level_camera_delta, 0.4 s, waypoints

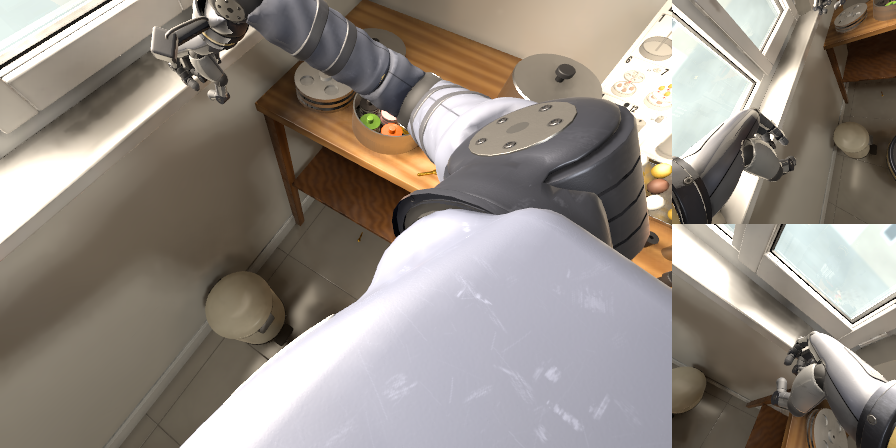R -221 380 420, -7 100 -2, -85 -5 52, 11, tips 17 28 107, 18 66 108, 6 44 74, -10 40 66, -21 39 60. L -470 307 -37, 0 100 0, 18 0 -98, 10, tips 15 -29 124, 15 -64 125, 7 -44 74, -10 -40 66, -21 -39 60. Base. Head -45 65. Camera 1520, 0 91 42, 100 0 0

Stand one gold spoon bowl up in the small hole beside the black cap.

R515592504502493492501t500500499i500499500m500500500r500500499l500500500 L499593500500500500499t500500500i500500500m500500500r500499499l499500499 B500500500 E501500
